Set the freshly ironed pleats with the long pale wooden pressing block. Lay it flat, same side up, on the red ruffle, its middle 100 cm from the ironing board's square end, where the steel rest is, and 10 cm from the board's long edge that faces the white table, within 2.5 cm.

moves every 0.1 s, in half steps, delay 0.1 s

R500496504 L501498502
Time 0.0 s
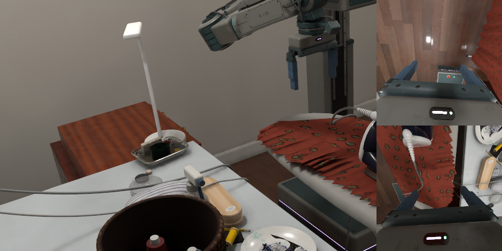C523 R565602536500600500409500458110e510574603 L769625558500600500410500457110e734604634

R500492504 L501492502
R500480504e505492497 L501480502e501480497
R499464503e505474497 L499464503e499464498
R499446503e505458497 L500446504e501448497
R500432504e506452494 L500434504e502442496
R500434504e506454494 L500436504e502442496
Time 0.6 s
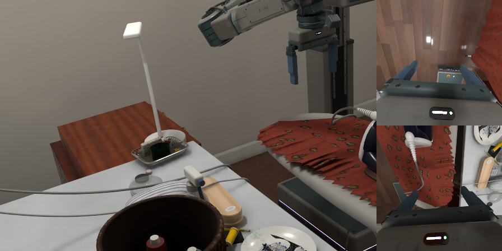C523 R565596535500600501409500458110e510567602 L769619558500600500410500457110e734597634

R500438504e507456496 L501440502e502442496
R499444503e505458497 L501446502e501444497
R499446503e505458497 L501446502e501446497
R500450504e506460499 L500450504e499448498
R500452504e504460500 L500452504e500448500
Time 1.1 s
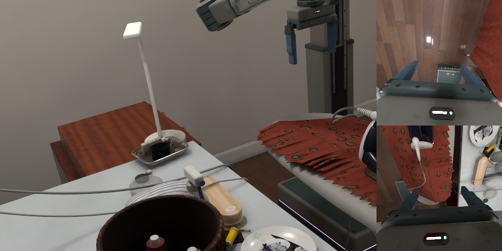C523 R564583535500600501409500458110e510556602 L769606558500600500410500457110e734585634

R500458504e505460501 L500460504e498450501
R500470504e505474501 L501472502e498462501
hold
hold
hold
